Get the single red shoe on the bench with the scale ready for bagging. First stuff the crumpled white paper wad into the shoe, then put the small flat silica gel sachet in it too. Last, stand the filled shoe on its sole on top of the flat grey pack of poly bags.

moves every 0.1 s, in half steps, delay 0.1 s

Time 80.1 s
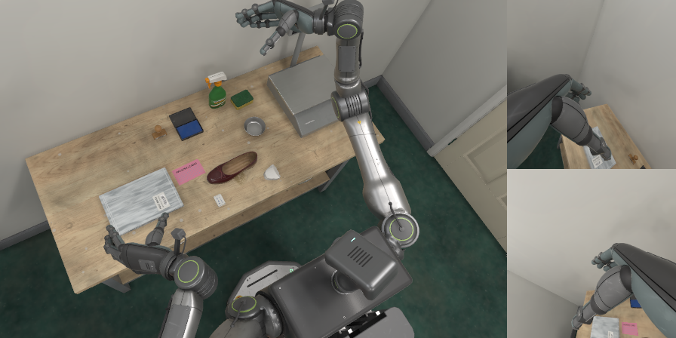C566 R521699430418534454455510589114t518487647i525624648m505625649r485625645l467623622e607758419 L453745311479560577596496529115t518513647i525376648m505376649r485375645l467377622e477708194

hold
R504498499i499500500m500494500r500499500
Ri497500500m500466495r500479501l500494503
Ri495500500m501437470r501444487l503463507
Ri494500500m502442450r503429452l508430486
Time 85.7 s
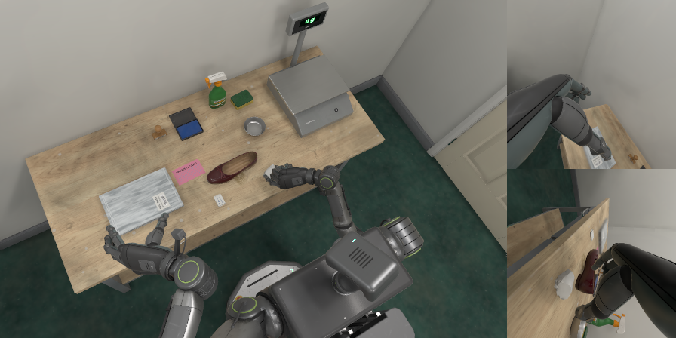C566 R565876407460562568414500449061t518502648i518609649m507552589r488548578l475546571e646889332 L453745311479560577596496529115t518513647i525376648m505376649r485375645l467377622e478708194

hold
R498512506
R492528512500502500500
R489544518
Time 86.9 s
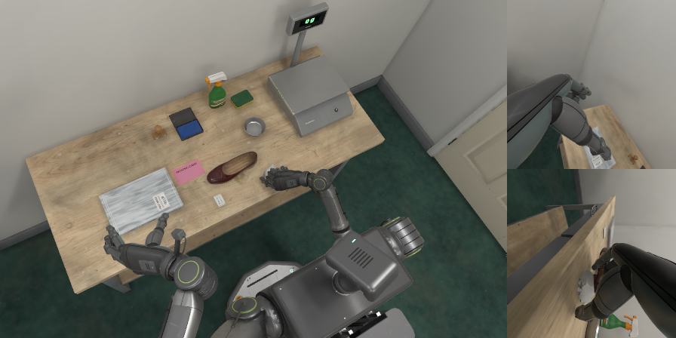C566 R563891410461562568413500450061t518502648i518609649m507552589r488548578l475546571e645890326 L453745311479560577596496529115t518513647i525376648m505376649r485375645l467377622e478708194

hold
Rt500504500i500498500
Rt500507500i500494500
Rt500510500i500491500
Rt500511500i500490500
Rt500511500i500490500
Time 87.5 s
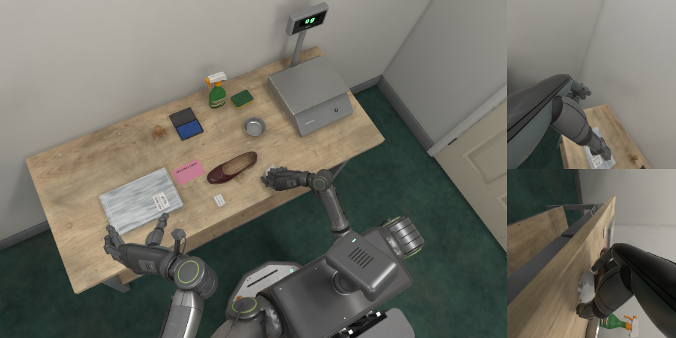C566 R563891410461562568413500450048t518510648i518601649m507552589r488548578l475546571e645890326 L453745311479560577596496529115t518513647i525376648m505376649r485375645l467377622e478708194

Rt500510500i500490500
Rt500501500i500498500
Rt500506499i500493499m500500497r500500498l500500498
Rt500511499i501489499m500500496r500500496l501500497
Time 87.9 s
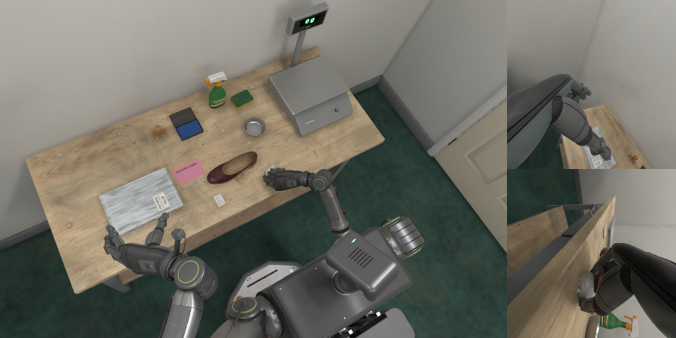C566 R563891410461562568413500450036t518519648i518593650m507552589r488548578l475546571e645890326 L453745311479560577596496529115t518513647i525376648m505376649r485375645l467377622e478708194

Ri501489499m500500496
R502488499t501511499i501489499m500500496r500500496l501501497
R502468499t501511498i501489498m501500496l501501497
R500438500i501489498m501500496r500500497l501501497
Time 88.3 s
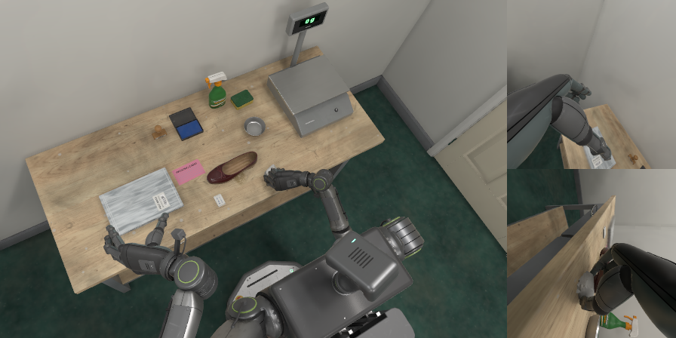C566 R563890410461562568413500450030t518522648i518588649m507552583r488548574l475547567e645889327 L453745311479560577596496529115t518513647i525376648m505376649r485375645l467377622e478708194

R493410502496500499500t500509499i500491499m500500496r500501497l500500497
R474402505490498493500t500507499i500493499m500500496r500501497l500500497
R450414508478496483500t500506499i501494499m500501497l500501498
R428432511470496475500t500505500i501495500m500501500r499502499
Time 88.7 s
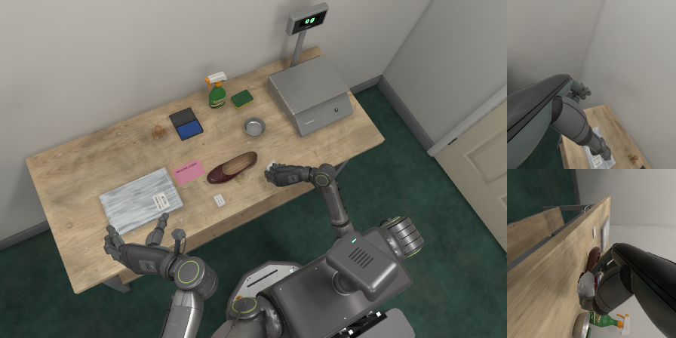C566 R561878410461564567414500449030t518522648i517588649m508552578r489548570l475548563e642888336 L453745311479560577596496529115t518513647i525376648m505376649r485375645l467377622e478708194

R418448512467494472500t500505500i501496500m500500502r499501501l500500501
R416462511467494472500t500504500m500500504r500500502l500499503
R418474512465494471500m500500504r500499503l500499503
R418484512465494471500i500497499m500500504r500499503l501499503
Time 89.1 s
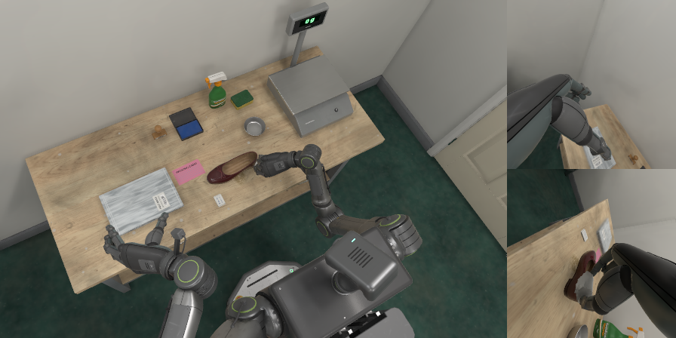C566 R546868412473583549416505446030t518522648i518589650m508552580r488549571l474548564e615877359 L453745311479560577596496529115t518513647i525376648m505376649r485375645l467377622e478708194

R418496512467494472500m500500503r500500503l501500503
R419506512467492472500t500503500m500500503r500500503
R420514510468492472500i500497500l500500502
R431514509471494477500m500500502
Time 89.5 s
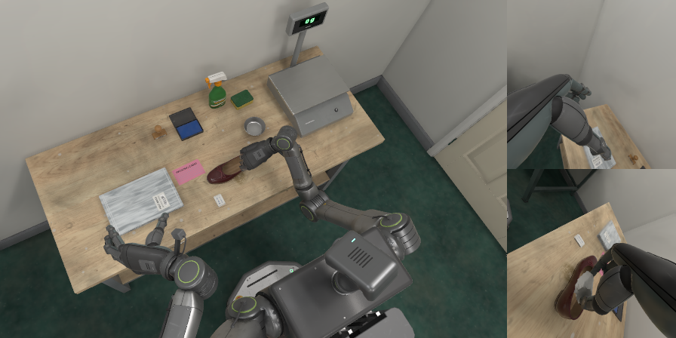C566 R531869413488595529420508441031t518522648i518589649m508552584r488549575l475547568e598864371 L453745311479560577596496529115t518513647i525376648m505376649r485375645l467377622e478708194

R446510507478496483500r500500501
R468506503486498490500
Rm500500501
R498500499l500500501
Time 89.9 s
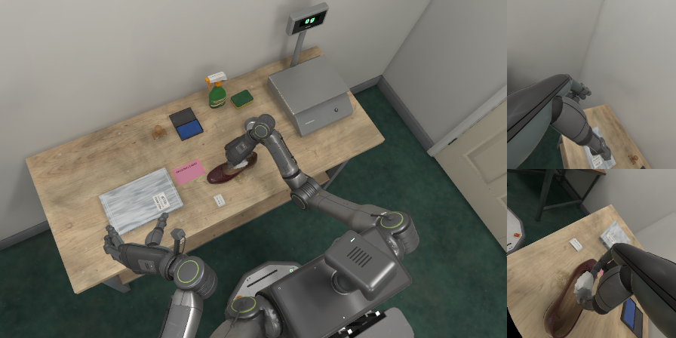C566 R522871414499599516423509437031t518522648i517589649m508552586r488548576l475547569e591856376 L453745311479560577596496529115t518513647i525376648m505376649r485375645l467377622e478708194

Rr500500501
Ri500497500
hold
hold
R502518501
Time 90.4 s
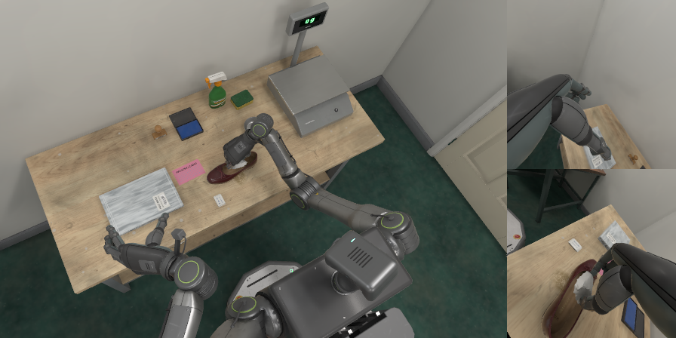C566 R522872414499599516422509438031t518522648i517589650m508552586r488549577l474547570e592856376 L453745311479560577596496529115t518513647i525376648m505376649r485375645l467377622e478708194

R502538501
R502550501
R501550502
R498540506
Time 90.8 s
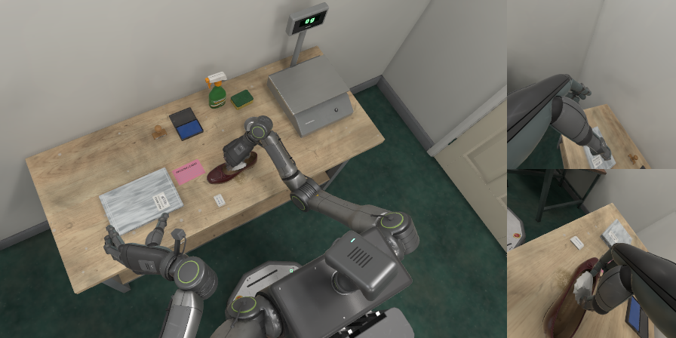C566 R522877414499599516422509438031t518522648i517589650m508552586r488549577l474547570e592858374 L453745311479560577596496529115t518513647i525376648m505376649r485375645l467377622e478708194

R498532506
hold
hold
R502502501
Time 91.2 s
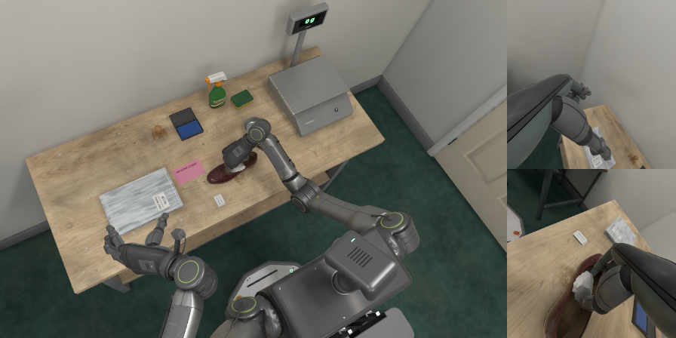C566 R521883415499599516422509438030t518523648i517589650m508552586r488549577l474547570e593859373 L453745311479560577596496529115t518513647i525376648m505376649r485375645l467377622e478708194

hold
hold
Rt500502499m500500501
Rt500498500i501501500
Rt500492500i501507500m500500501r500499501l501500501
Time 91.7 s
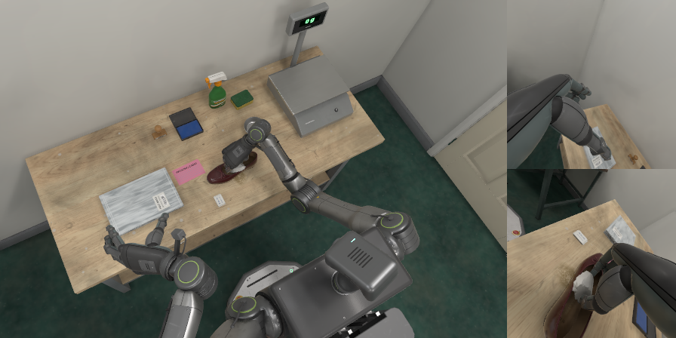C566 R521884415499599516422509438030t518523648i517590650m508552586r488549577l474547570e593859373 L453745311479560577596496529115t518513647i525376648m505376649r485375645l467377622e478708194

Rt500488500i501511500m500500501
Rt500489500i500510500r500500501
Rt500494500
Ri500501500
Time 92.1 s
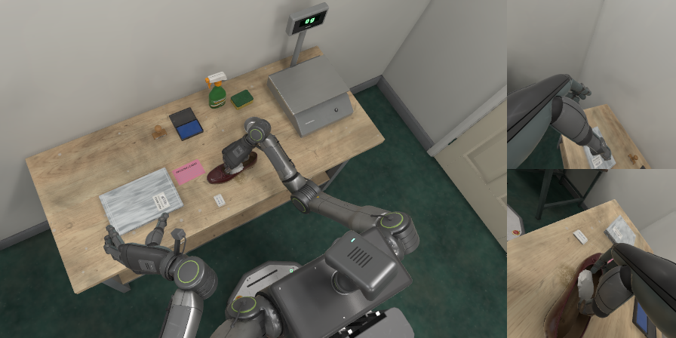C566 R521884416498599516422509438047t518512648i518600650m508552588r488548578l475547571e593859373 L453745311479560577596496529115t518513647i525376648m505376649r485375645l467377622e478708194

hold
R504496499499500502500
R506494500495500509500
R510490501493500517500
R516486501488498528500
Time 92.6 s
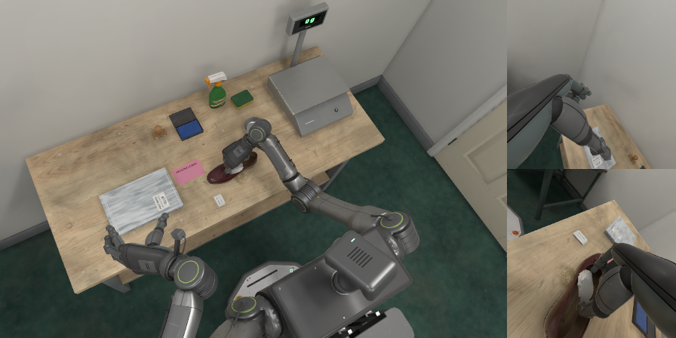C566 R521884415497599515422507438050t518509648i518602650m508552588r488548578l475547571e594860373 L453745311479560577596496529115t518513647i525376648m505376649r485375645l467377622e478708194

R518484501484496535500
R520484504479496538500
R517486505474496538500
R514490508471494535500
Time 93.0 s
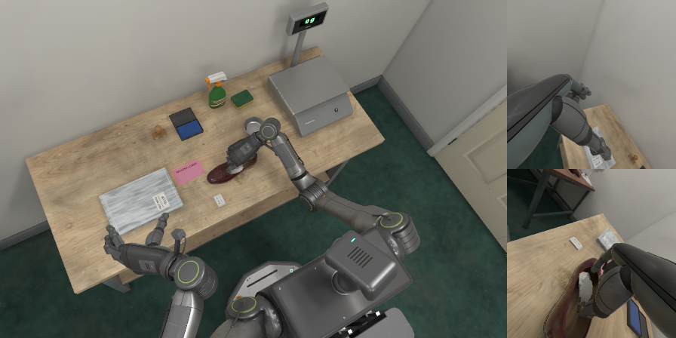C566 R523881415475597504425483436049t518509648i518601650m508552588r488548578l475547571e606863377 L453745311479560577596496529115t518513647i525376648m505376649r485375645l467377622e478708194

R511494512468492532500
R500498508472492525500
R491502504478494519500
R477506493488498511500
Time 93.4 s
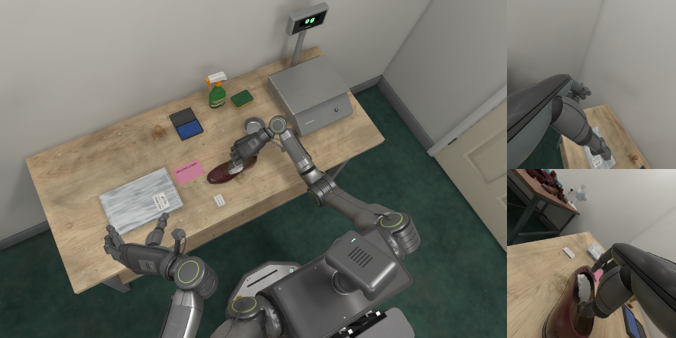C566 R524880416460591487432461438049t518509648i518601650m508552588r488548578l475547571e611862382 L453745311479560577596496529115t518513647i525376648m505376649r485375645l467377622e478708194

R470508487
R467508484
R468506482
R470506483
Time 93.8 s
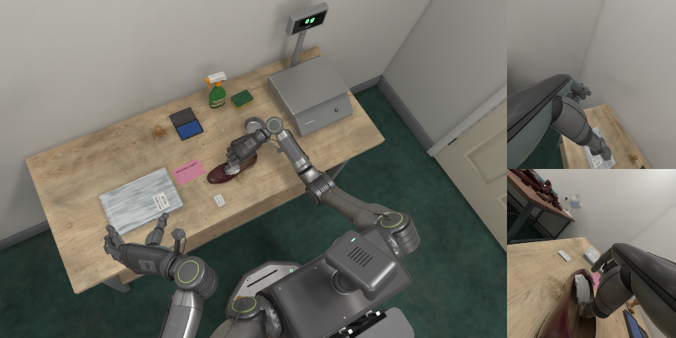C566 R518881414456588482434455440049t518509648i518601650m508552588r488548578l475547571e608861381 L453745311479560577596496529115t518513647i525376648m505376649r485375645l467377622e478708194

R471504483
R479492486
R487476486500500500500
R495460482499496489500t500502500
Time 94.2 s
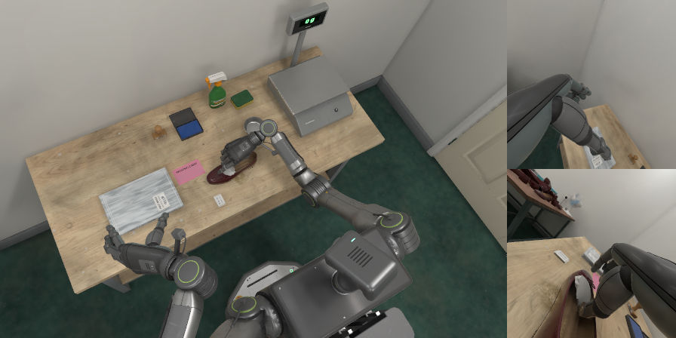C566 R512881412456588482434455440051t518508648i518601650m508552588r488548578l475547571e604861379 L453745311479560577596496529115t518513647i525376648m505376649r485375645l467377622e478708194

R498452477498494479500
R492454469499490468500
R484464462497490466500
R475482457499492475500
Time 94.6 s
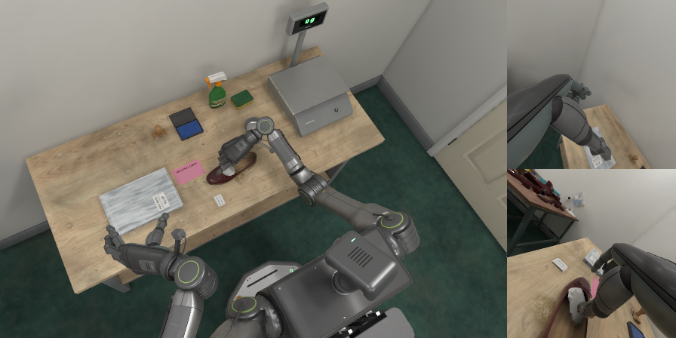C566 R511874407469593480431464437049t518510648i518601650m508552588r488548578l475547571e596856380 L453745311479560577596496529115t518513647i525376648m505376649r485375645l467377622e478708194

R474496461
R483500472
hold
R501498496
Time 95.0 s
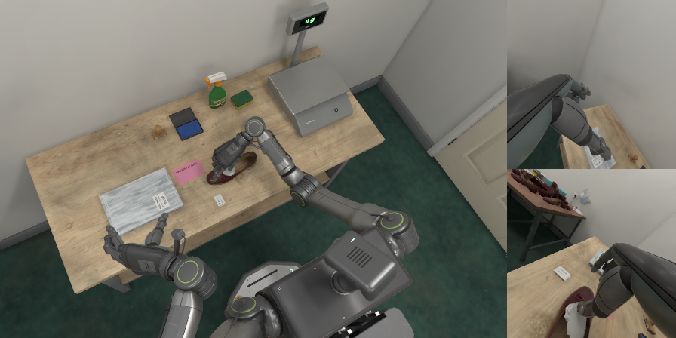C566 R508873401477595479430469436049t518510648i518601650m508552588r488548578l475547571e591855377 L453745311479560577596496529115t518513647i525376648m505376649r485375645l467377622e478708194

hold
hold
R503518497500498500500
R507536496500496500500
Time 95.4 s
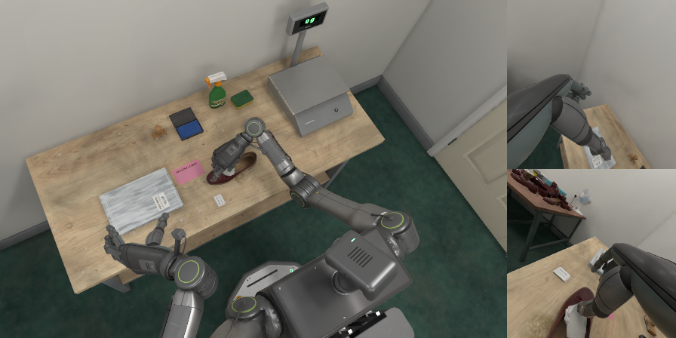C566 R507873401477595479430469436049t518510648i518601650m508552588r488548578l475547571e591855377 L453745311479560577596496529115t518513647i525376648m505376649r485375645l467377622e478708194

R507544498
R504538501t501500500
R502538501i500500499
R498540499
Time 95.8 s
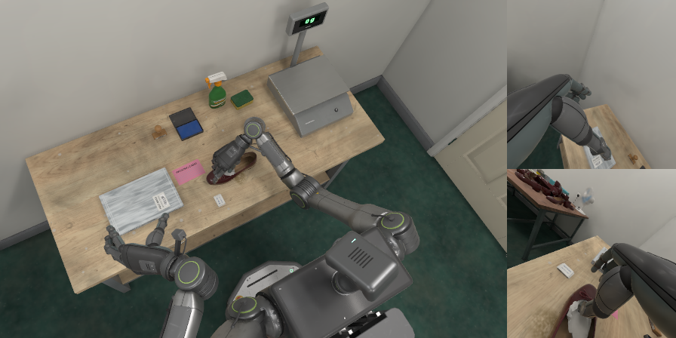C566 R508878401478595480431470434048t516511648i518601650m508552588r488548578l475547571e591856376 L453744311479560577596496529115t518513647i525376648m505376649r485375645l467377622e478708194

R494538498494502505500t502497501
R488534499494502507500
R487530496493502510500t501494501
R483526495492502512500
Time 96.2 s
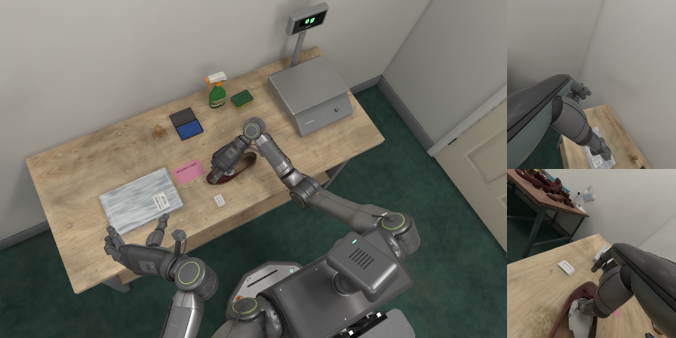C566 R507881401478596481431471434045t519514648i518601649m508552588r488548578l475547571e591855376 L453745311479560577596496529115t518513647i525376648m505376649r485375645l467377622e478708194

R483524493494502515500t497493500
R481520493494502515500t495494500
R489512495494500515500t492496500
R498500499494502513500t489498500
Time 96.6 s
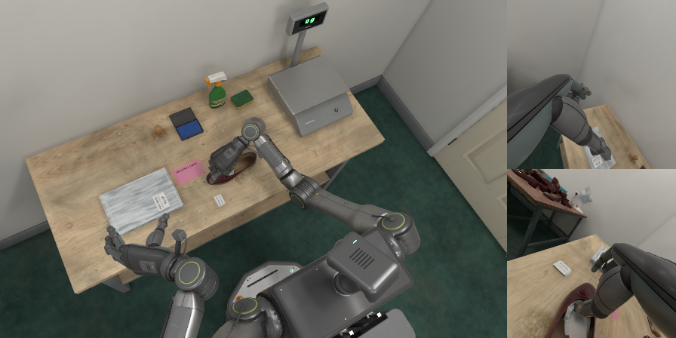C566 R504880401474595481431468435052t526507648i518601649m508552588r488548578l475547571e590855375 L453745311479560577596496529115t518513647i525376648m505376649r485375645l467377622e478708194

R508482502499504510500t487500500
R516468503508510509500t486501500
R518458497517516507500t487501500
R517454492524520505500t492501500
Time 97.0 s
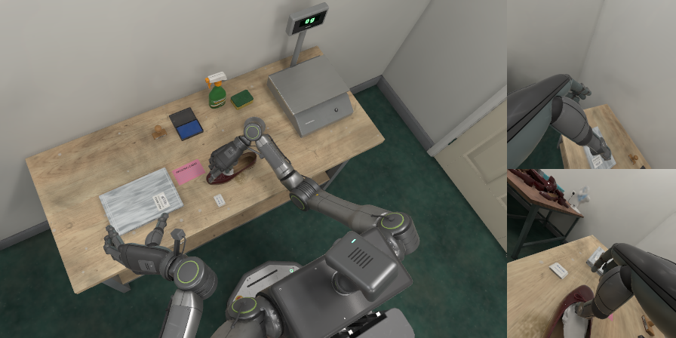C566 R504877401472594483430467437051t518508648i518601649m508552588r488548578l475547571e592857374 L453745311479560577596496529115t518513647i525376648m505376649r485375645l467377622e478708194

R513458489524520503500t503502500 L508496494
R511468491518516501500t506502500
R507482496510508501500t506501500 L503498497
hold
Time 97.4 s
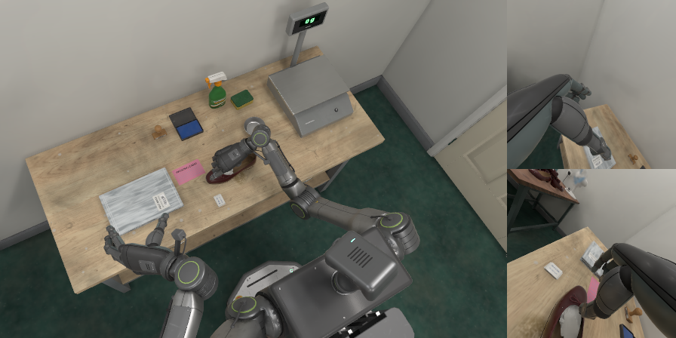C566 R507870401469595501422475442049t516509648i518601649m508552588r488548578l475547571e592863366 L453745311479560577596496529115t518513647i525376648m505376649r485375645l467377622e478708194

R502498501502500501500
L504498501
R503498497
R504498499498500499500
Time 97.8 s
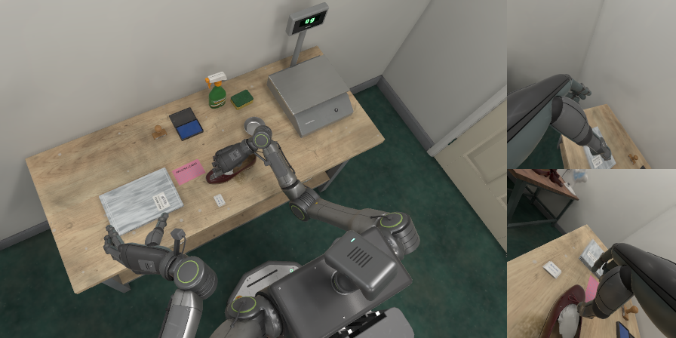C566 R506870401468595502422476442049t517509648i518601649m508552588r488548578l475547571e592863366 L453745311479560577596496529115t518513647i525376648m505376649r485375645l467377622e478708194

R503502505494496498500
R501506513487490494500
R498514520479482492500
R499516525476478491500
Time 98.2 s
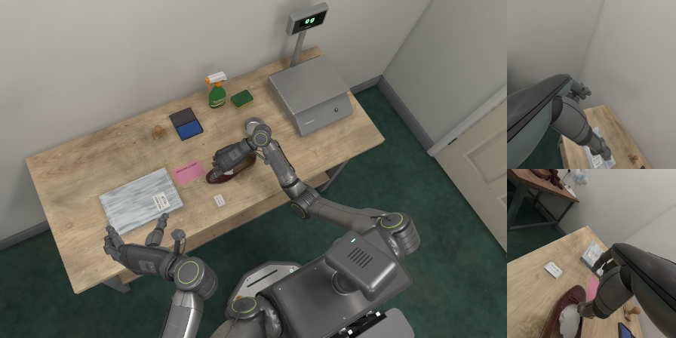C566 R507870401470595498423475441049t517509648i518601649m508552588r488548578l475547571e592862369 L453745311479560577596496529115t518513647i525376648m505376649r485375645l467377622e478708194

R501526525476480491500
R501532519481486494500
R502538509488492497500 L505498497
R503540503
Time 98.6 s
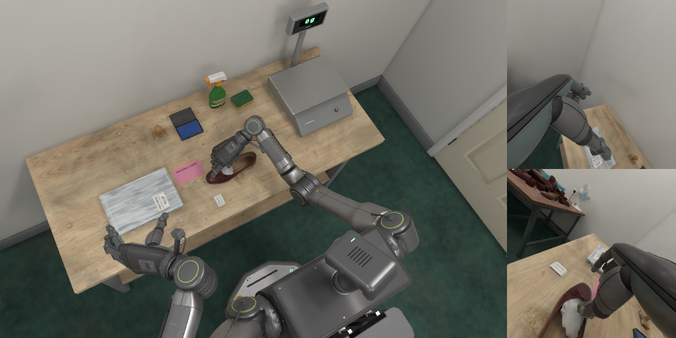C566 R506875405477595481429470436049t517509648i518601649m508552588r488548578l475547571e591853379 L453745311479560577596496529115t518513647i525376648m505376649r485375645l467377622e478708194

R502534499
R502530499
R501528498
R499528496
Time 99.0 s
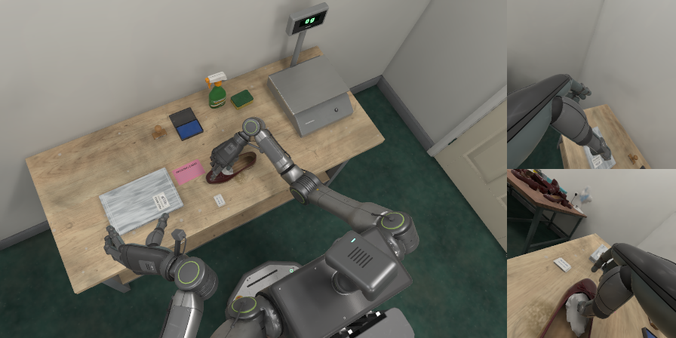C566 R506881405478595479430469435048t518511648i518601649m508552588r488548578l475547571e591853380 L453745311479560577596496529115t518513647i525376648m505376649r485375645l467377622e478708194

R492524491
R485520487t498496501
R479518486
R480516484t497497501
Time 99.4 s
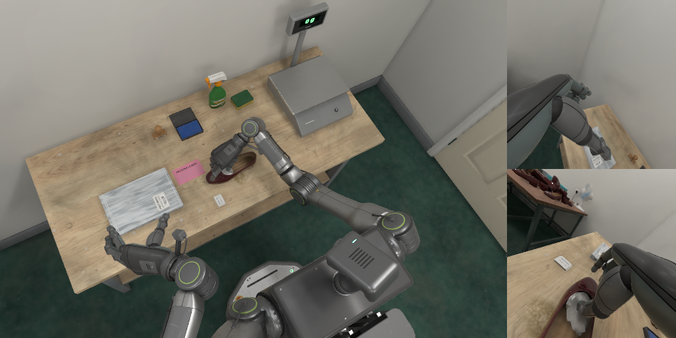C566 R505882405479596481430471435049t520509648i518601649m508552588r488548578l475547571e589852379 L454745311479560577596496529115t518513647i525376648m505376649r485375645l467377622e477708194

R492502485495500511500t495499500
R503486488495502517500t494502500
R513472489501508519500t494506501
R516460488510512517500t496508501
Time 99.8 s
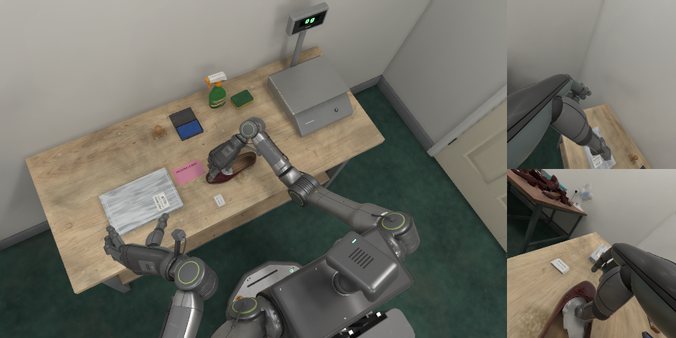C566 R504880403475595481430469436056t518503648i518601649m508552588r488548578l475547571e591855376 L453745311479560577596496529115t518513647i525376648m505376649r485375645l467377622e477708194

R517454486518518511500t497508501
R515452485524522505500t500505500
R513462489522520502500t502500499
R509472492516514501500t503499499
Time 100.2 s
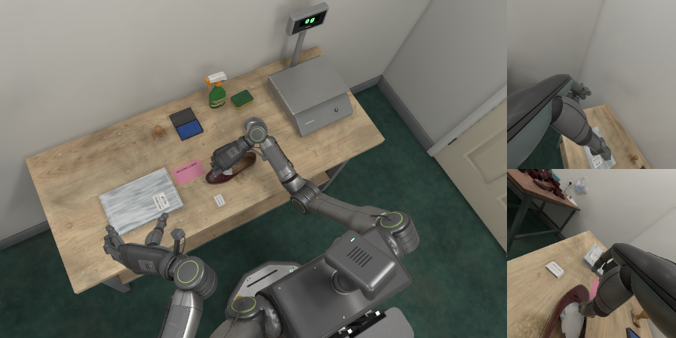C566 R506872402469595496424472441047t515512648i518601649m508552588r488548578l475547571e593862368 L453745311479560577596496529115t518513647i525376648m505376649r485375645l467377622e478708194

R507486498508508500500t502498500
hold
hold
hold
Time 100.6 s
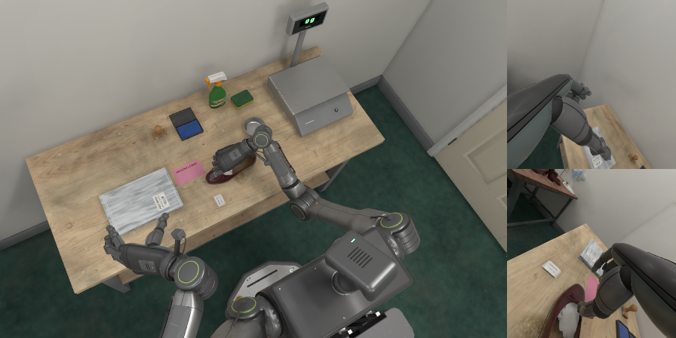C566 R506870402469595503421475443049t517510648i518601649m508552588r488548578l475547571e592863366 L453745311479560577596496529115t518513647i525376648m505376649r485375645l467377622e478708194

hold
hold
R502498499
hold
R502498499
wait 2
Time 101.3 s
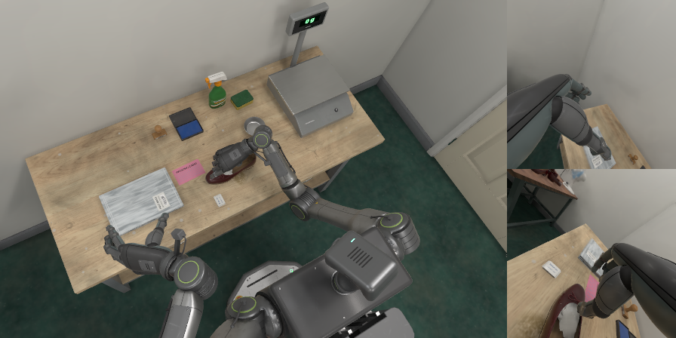C566 R506870401469595502422475443049t517509648i518601649m508552588r488548578l475547571e592863366 L453745311479560577596496529115t518513647i525376648m505376649r485375645l467377622e478708194

Lm500501500
Li498500500m500518499r500510501l500502501
Li495500500m500548485r500544495l502524508
Li494500499m502562458r502572464l506560497
Lm503547445r503559441l508571464
R502498499 Lm502520460r502526449l505544443
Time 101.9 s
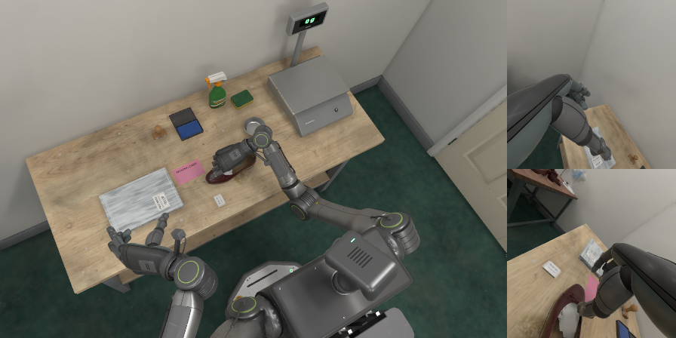C566 R506870401469595502422475443049t517509648i518601649m508552588r488548578l475547571e592863366 L453745311479560577596496529093t518513647i520377648m505428629r486427634l469410630e478708194

Lm501505483l502512460
Lm500501495r501500494l500500485
Lr501500497l501500498
Lr500500497l501500498
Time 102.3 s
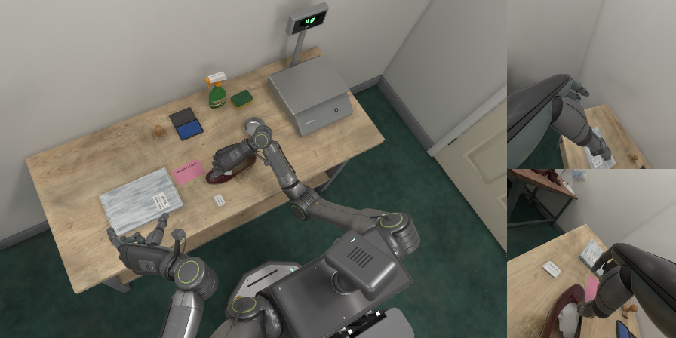C566 R506870401469595502422475443049t517509648i518601649m508552588r488548578l475547571e592863366 L453745311479560577596496529083t518513647i519376647m507448589r489453582l475455575e478708194

Ll501500498
Lr500500498l500500498
Lr500500498
Lr500499498l500499499
Ll500499499
Ll500499499
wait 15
R524490496503500503500 L503502503502500494500t500497501i499509502
R550480494507500510500 L504508507501498488500t500494501i499513502
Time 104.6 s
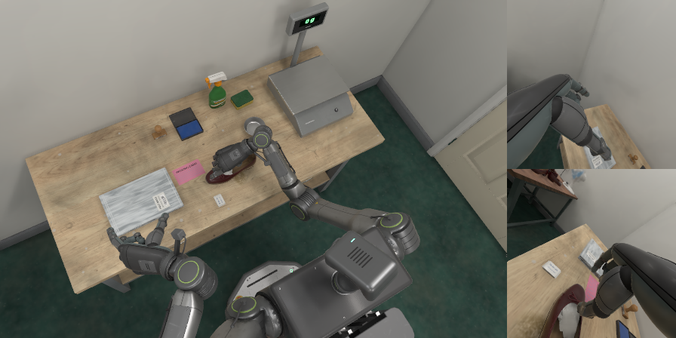C566 R506870401469595502422475443049t517509648i518601649m508552588r488548578l475547571e592863366 L453745311479560577596496529083t518513647i519376647m507448589r488452578l474454571e478708194

R584470491510500515500 L503518518503498474500t500491501i500514501
R605462489513500520500 L504528528503496461500t500490500i500511500
R618458488514500523500 L503538540507494448500t500490500i500510500
R622456487514500525500 L502546551507492440500t500490500i500510495
